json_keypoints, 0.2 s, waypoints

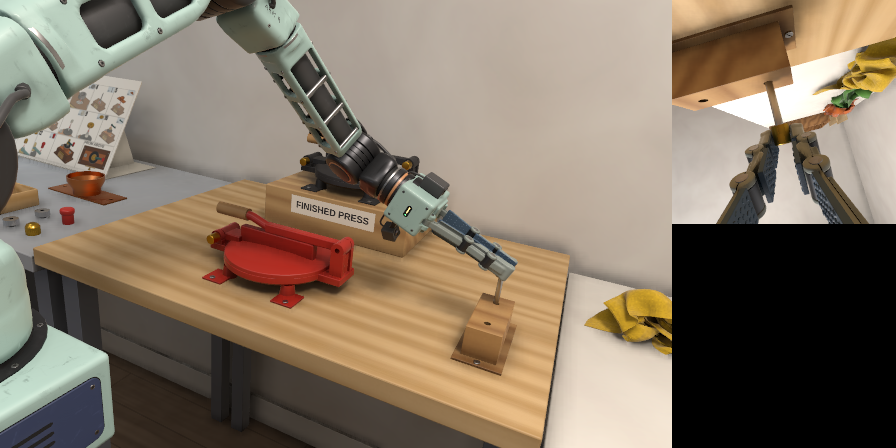R 615 -310 115, 2 -91 -42, 100 2 1, 16. Base. Camera -116 -390 406, 84 41 -34, 46 -88 9
{"arm": {"points": [612.1, -201.3, 165.4, 597.2, -310.7, 115.2, 632.8, -309.9, 115.4]}, "base": [0.0, 0.0, 0.000]}

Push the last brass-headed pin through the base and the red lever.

{"arm": {"points": [577.5, -178.9, 227.3, 577.3, -280.6, 162.7, 597.2, -281.4, 167.1]}, "base": [-0.2, -0.1, 0.000]}
